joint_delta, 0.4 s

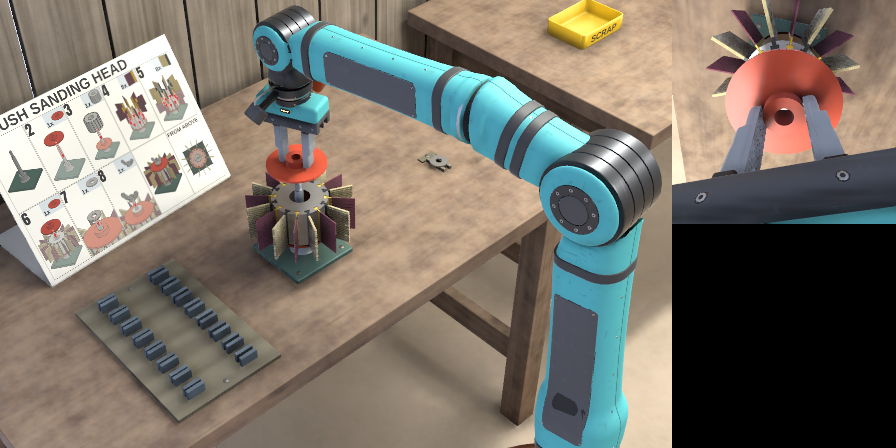R joints -11 -2 96 0 86 73, 630 111 1012, 0 -1 -100, 88 48 -1, 35. Camera -522 830 2025, 62 -43 -65, -59 -81 -3

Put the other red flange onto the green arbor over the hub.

R500499504501498500490
